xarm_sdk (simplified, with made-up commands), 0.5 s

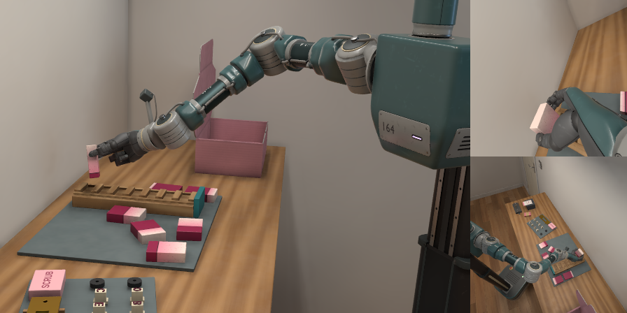R 491 -663 145, 92 -19 -36, -29 -92 -26, 51, tips 16 13 124, 24 79 125, 7 79 125, -10 43 56, -22 41 51. Base. Camera 877 854 592, -44 -85 -28, -89 45 5
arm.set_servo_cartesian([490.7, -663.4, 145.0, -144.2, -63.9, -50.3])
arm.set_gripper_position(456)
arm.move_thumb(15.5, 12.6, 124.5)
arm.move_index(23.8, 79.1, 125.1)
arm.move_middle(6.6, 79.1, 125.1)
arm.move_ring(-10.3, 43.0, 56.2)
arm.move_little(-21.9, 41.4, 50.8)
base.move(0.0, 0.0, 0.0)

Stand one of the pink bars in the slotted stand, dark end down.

arm.set_servo_cartesian([499.6, -683.3, 128.0, -170.9, -65.9, -40.5])
arm.set_gripper_position(324)
arm.move_thumb(17.8, 36.7, 120.4)
arm.move_index(22.6, 66.7, 123.3)
arm.move_middle(6.3, 66.7, 122.2)
arm.move_ring(-10.7, 42.5, 55.9)
arm.move_little(-21.3, 40.9, 51.6)
base.move(-0.1, 0.0, 0.0)
